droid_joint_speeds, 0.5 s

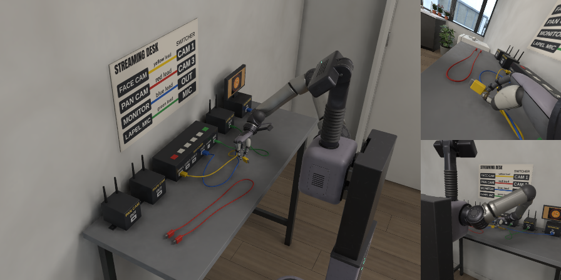R joints 136 45 15 108 20 -44 -88, 420 -97 45, -29 41 -86, 47 85 25, 0, tips 18 41 101, 17 54 105, 4 34 54, -8 32 49. Torso joints 757. Base. Camera -236 1293 1164, 42 -71 -56, -86 -51 0

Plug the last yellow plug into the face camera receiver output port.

[0.25, -0.39, -0.11, 0.19, 0.35, 0.52, 0.62, 0.99, 0.000, 0.000, 0.000, 0.000, 0.000, 0.000, 0.000, 0.000, 0.000, 0.000, 0.000, 0.000, 0.000, 0.000, 0.000, 0.000]
